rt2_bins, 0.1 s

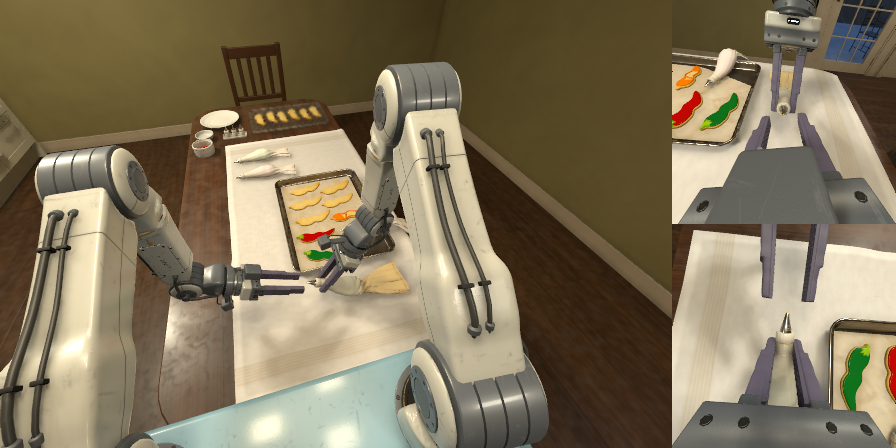R 639 -102 84, 1 50 -86, 100 -1 0, 22. L 639 -37 113, -1 -91 -42, -98 -7 18, 38. Camera 237 -22 731, 67 -19 -72, -28 -96 0

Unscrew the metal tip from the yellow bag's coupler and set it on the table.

0 128 128 128 128 128 128 204 129 121 125 128 128 126 135
